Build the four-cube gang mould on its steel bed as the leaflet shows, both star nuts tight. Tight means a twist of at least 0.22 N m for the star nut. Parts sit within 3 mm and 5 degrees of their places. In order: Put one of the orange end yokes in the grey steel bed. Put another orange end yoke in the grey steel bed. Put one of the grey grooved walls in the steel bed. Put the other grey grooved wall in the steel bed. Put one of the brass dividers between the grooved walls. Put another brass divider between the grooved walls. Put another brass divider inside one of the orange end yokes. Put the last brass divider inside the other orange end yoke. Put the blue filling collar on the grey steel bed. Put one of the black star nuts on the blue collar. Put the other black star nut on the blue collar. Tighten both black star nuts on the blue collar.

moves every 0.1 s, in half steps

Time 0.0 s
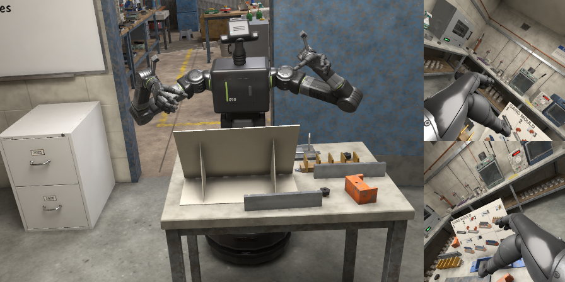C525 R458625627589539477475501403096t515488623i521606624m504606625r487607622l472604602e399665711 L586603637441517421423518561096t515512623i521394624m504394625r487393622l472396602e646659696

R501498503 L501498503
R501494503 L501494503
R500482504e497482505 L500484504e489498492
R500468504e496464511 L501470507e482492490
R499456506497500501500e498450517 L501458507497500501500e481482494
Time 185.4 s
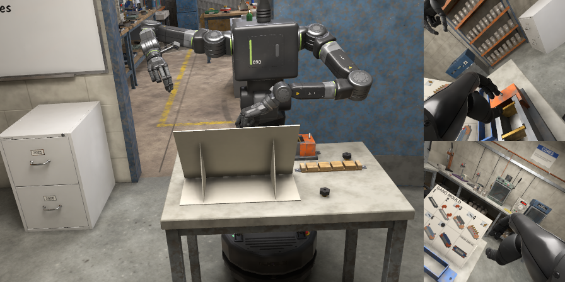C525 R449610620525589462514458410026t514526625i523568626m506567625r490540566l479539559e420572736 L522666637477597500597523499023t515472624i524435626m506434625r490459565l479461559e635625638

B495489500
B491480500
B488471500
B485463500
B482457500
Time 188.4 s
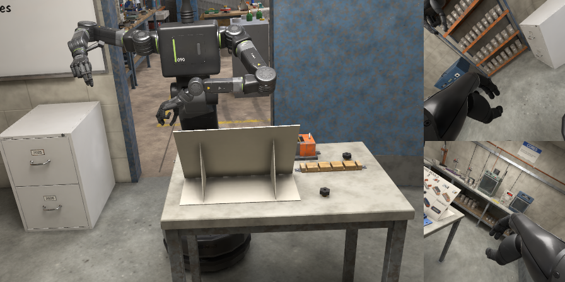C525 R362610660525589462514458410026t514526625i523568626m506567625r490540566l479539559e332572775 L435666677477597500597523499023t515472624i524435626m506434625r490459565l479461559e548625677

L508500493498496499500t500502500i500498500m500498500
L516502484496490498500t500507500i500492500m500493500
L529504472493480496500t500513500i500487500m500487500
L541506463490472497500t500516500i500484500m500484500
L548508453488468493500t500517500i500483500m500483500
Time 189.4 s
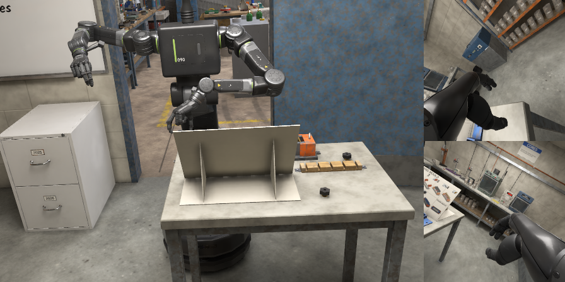C525 R362610660525589462514458410026t514526625i523568626m506567625r490540566l479539559e332572775 L453670658491597478591517538074t515497624i524409626m506408625r490459565l479461559e558631686

L550508445491462488500
L548510449491464488500
L549510447492464486500
L549510447492462486500
L549510447493462487500
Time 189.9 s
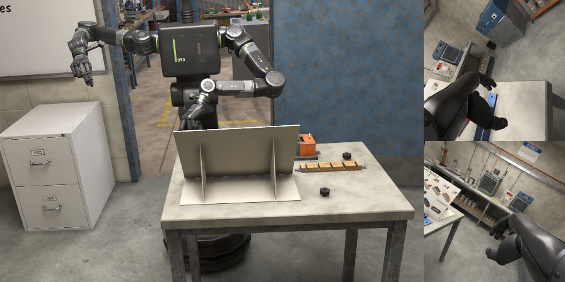C525 R362610660525589462514458410026t514526625i523568626m506567625r490540566l479539559e332572775 L466673644510595471575512565074t515497624i524408626m506408625r490459565l479461559e557634688

L548510446494464485500e484502491
L548508446494464485500e483498486
L548508446494462485500
L550510445497462485500
L549510443497462485500
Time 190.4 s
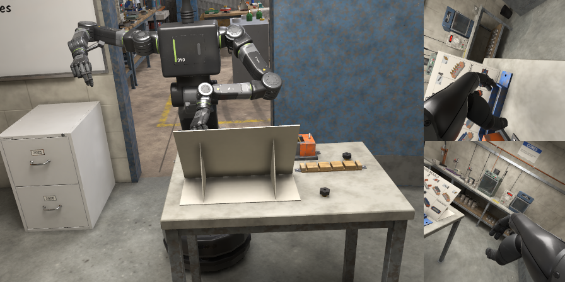C525 R362610659525589462514458410026t514526625i523568626m506567625r490540566l479539559e333572775 L479675630531591474551507586074t515497624i524408626m506408625r490459565l479461559e553635686

L549510444499462486500
L549510444499462486500
L549508444500462484500
L549510444501462485500
L548510446500466487500e464488478
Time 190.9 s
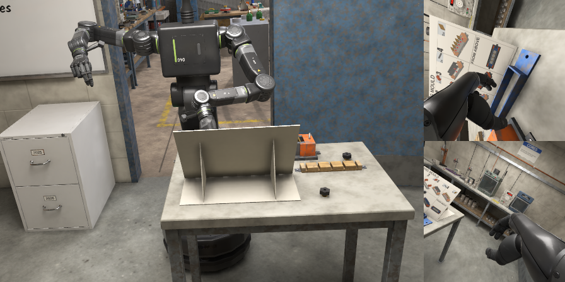C525 R362610659525589462514458410026t514526625i523568626m506567625r490540566l479539559e333572775 L492678617550586488520502598074t515497624i524408626m506408625r490459565l479461559e544634681

L545508451502468488500
L534504462501474489500
L521504477501484494500
L513500489
L506500497500498500500
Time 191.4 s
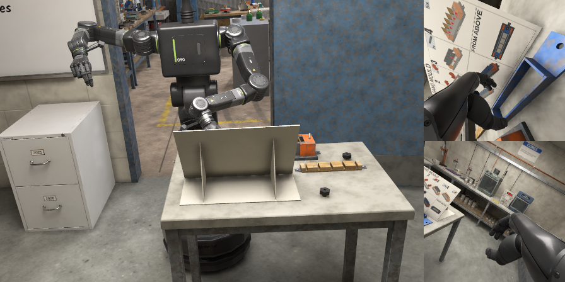C525 R362610659525589462514458410026t514526625i523568626m506567625r490540566l479539559e333572775 L499679609558582500501500600074t515497624i524408626m506408625r490459565l479461559e538632678

hold
hold
hold
hold
L502512501
L502528501498500499500
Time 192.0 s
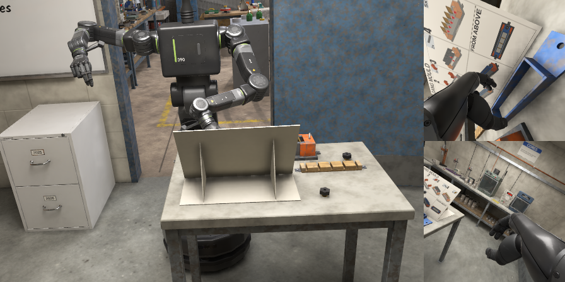C525 R362610659525589462514458410026t514526625i523568626m506567625r490540566l479539559e332572775 L499681609557582500501500600074t515497624i524408626m506408625r490459565l479461559e538632678

L501542503
L502546501
L502540501
L502528501
L502514501
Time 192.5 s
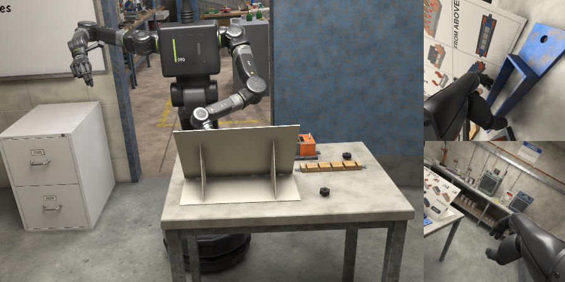C525 R362610659525589462514458410026t514526625i523568626m506567625r490540566l479539559e332572775 L499690609558582499501500600074t515497624i524408626m506408625r490459565l479461559e535636680

hold
hold
Lt500498500i500501500m500503500
Lt500492500i500507500m500508500
Lt500488500i500511500m500512500
Lt500489500i500510500m500511500
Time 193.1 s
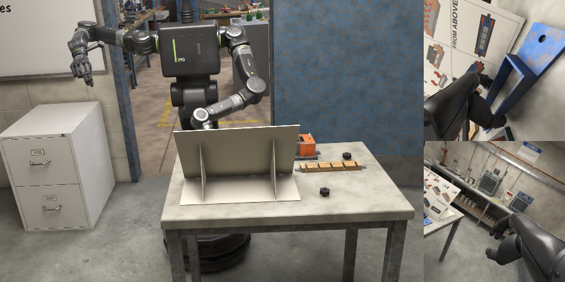C525 R362610659525589462514458410026t514526625i523568626m506567625r490540566l479539559e332572775 L499691609558582499501500600059t515490625i524415626m506416625r490459565l479461559e535637680

Lt500497500i500504500m501500500
Lt501496500m500503499
Lt501483498i499507499m500509498r500500498l500500498
Lt502471494i499513498m499515496r500500497
Lt502469493i499515498m499516496r500500497l501500497
Lt502468493i499517498m500518496r500500497
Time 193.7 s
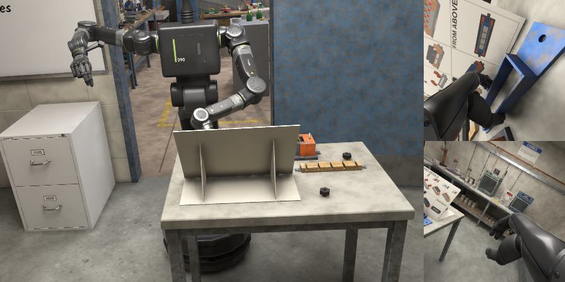C525 R362610659525589462514458410026t514526625i523568626m506567625r490540566l479539559e332572775 L500691609558582499501500600053t515486624i524418625m506418625r490459563l479461557e535637680

Lr500500497l501500498
Lr500500497l500500498
Lm499518496l500500498
Lr500499497l500500498
L502496501
L502492501r500499498l500499498
L502482501
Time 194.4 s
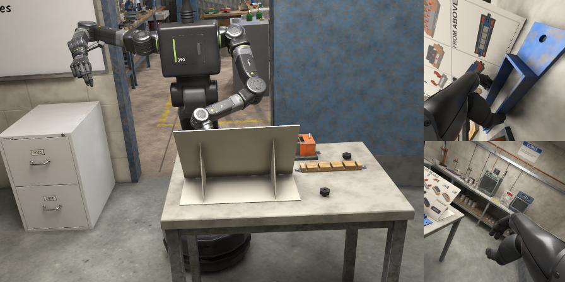C525 R362610659525589462514458410026t514526625i523568626m506567625r490540566l479539559e332572775 L500691609558582499501500600053t515487625i524419625m506419625r490459557l479460552e535636680

L500468500
L501444498t501469493i498516498m499516496r499499499l500499499e512478486
L502422501e517470482
L504396502t499470493i499515498r500499499l500499499e519464481
L504382505t499471493m500515496e518460480
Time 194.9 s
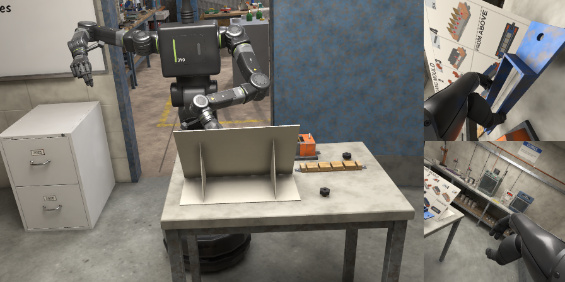C525 R362610659525589462514458410026t514526625i523568626m506567625r490540566l479539559e332572775 L500674609558582499501501600053t517487625i524419625m506419625r490458556l478458551e539632678

L512384507e523460483
L528398515i499514498e535464490
L550424530t498472494e553474506
L575454543e575486525
L594478553e592494544
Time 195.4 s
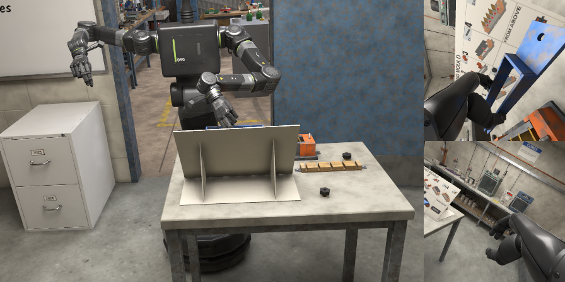C525 R362610659525589462514458410026t514526625i523568626m506567625r490540566l479539559e332572775 L512655616558582499501501600053t516487624i524419625m507419625r490457556l478458551e551624678

L606492560t498473495i498513499m499514497e601494557
L605494562t498474495e599488565
L603496561e598482572
L598498558t499473495i499513498
L594502553t499472494
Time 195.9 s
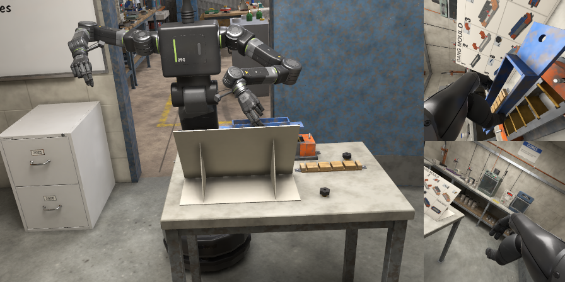C525 R362610659525589462514458410026t514526625i523568626m506567625r490540566l479539559e332572775 L538656631558582499502501600053t516487625i524419626m506419625r490457556l478458551e576621695

L578512545503500499500
L552524530
L527528517
L511524506500500500500
L500514500
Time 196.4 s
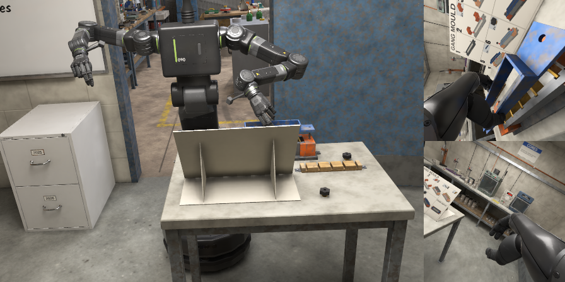C525 R362610659525589462514458410026t514526625i523568626m506567625r490540566l479539559e332572775 L548662637557582499502500600053t515487624i524419625m506419626r490457556l478458551e586618707

hold
hold
L500494500
hold
L500496500
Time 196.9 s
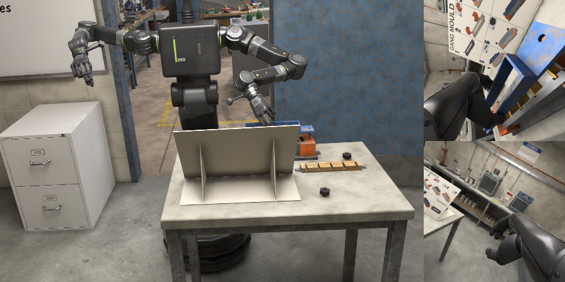C525 R362610659525589462514458410026t514526625i523568626m506567625r490540566l479539559e332572775 L548663637557582499502500600053t515487624i524419625m506419626r490457556l478458551e585619707

L500500500
L500506500499502497500
L498510499
L498512499500502496500
L501510498499500497500
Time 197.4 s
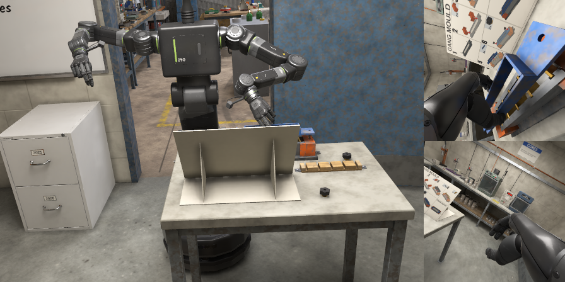C525 R362610659525589462514458410026t514526625i523568626m506567625r490540566l479539559e332572775 L548666636559580498503500600053t515487624i524419625m506419626r490457556l478458551e585620707

L500508500
L500506500
L500504500
L500502500
hold
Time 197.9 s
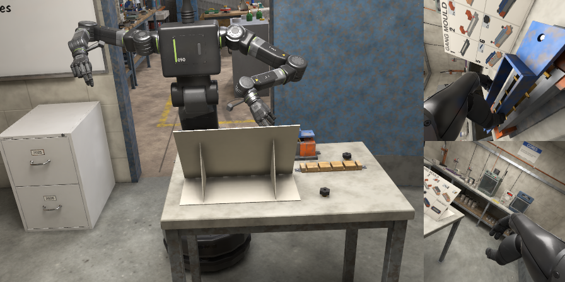C525 R362610659525589462514458410026t514526625i523568626m506567625r490540566l479539559e332572775 L548668636559580498503500600053t515487624i524419625m506419626r490457556l478458551e584621707

hold
hold
L497500501
L497508501
L497514501
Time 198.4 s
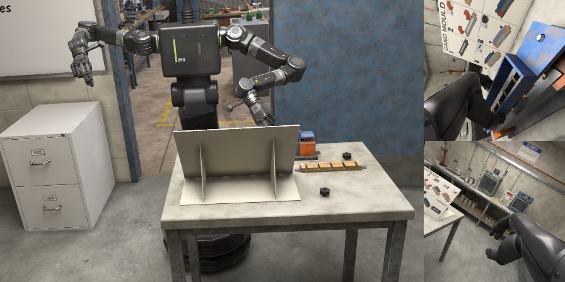C525 R362610659525589462514458410026t514526625i523568626m506567625r490540566l479539559e332572775 L548670636559580498503500600053t515487624i524419625m506419626r490457556l478458551e584622707

L500514500
L500510500
L500504500
L498500499
hold
